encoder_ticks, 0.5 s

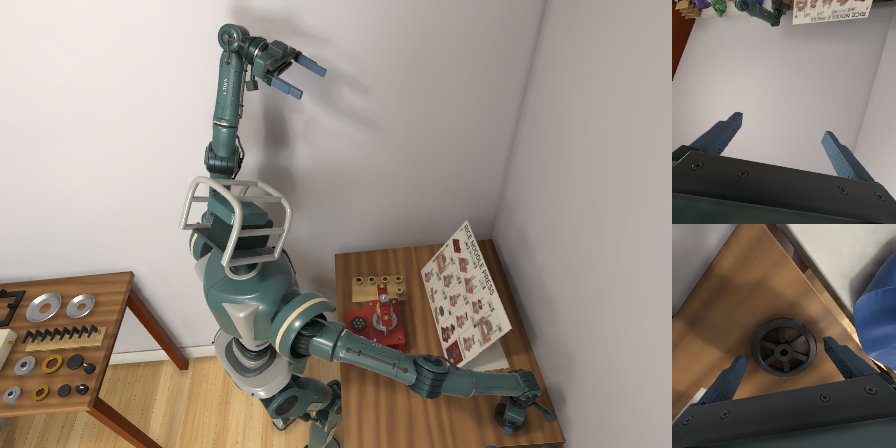R joints 78 66 -121 40 -58 60 37, 403 -664 805, 1 0 -100, -94 -34 -1, 106. L joints 165 -12 127 24 113 106 155, 347 19 1669, 33 -86 -39, 91 40 -10, 110. Torso joints 415. Base. Camera -203 -772 2212, 39 55 -73, 74 -66 -10
2939,2797,668,2502,1390,2735,2466,106,3926,1906,3498,2322,3339,3254,3812,110,415,0,0,2048

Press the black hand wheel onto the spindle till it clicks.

2911,2782,677,2476,1409,2728,2452,106,3926,1906,3498,2322,3339,3254,3811,110,415,0,0,2048
